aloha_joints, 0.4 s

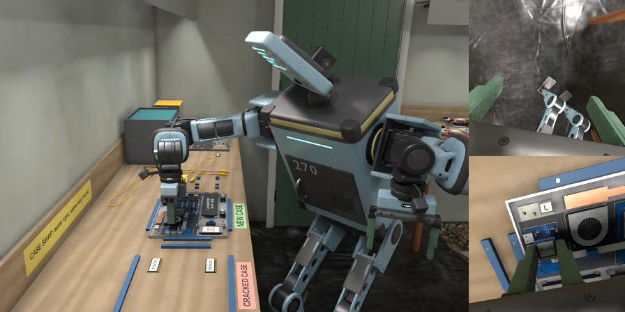R joints 106 48 -77 106 81 -94 97, 506 -241 50, 0 0 -100, -65 -76 0, 25. L joints 137 90 -92 135 -80 100 -106, 334 389 153, 0 0 -100, 47 -88 0, 110. Torso joints 364. Base. Camera 1143 752 591, -64 -71 -28, -75 66 1
[2.388, 1.565, -1.614, 2.352, -1.396, 1.748, -1.853, 1.00, 1.842, 0.835, -1.345, 1.844, 1.414, -1.648, 1.689, 0.23, 0.364, 0.000, 0.000, 0.000]

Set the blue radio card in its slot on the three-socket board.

[2.388, 1.565, -1.614, 2.351, -1.396, 1.748, -1.853, 1.00, 1.827, 0.839, -1.349, 1.848, 1.401, -1.635, 1.689, 0.20, 0.364, 0.000, 0.000, 0.000]
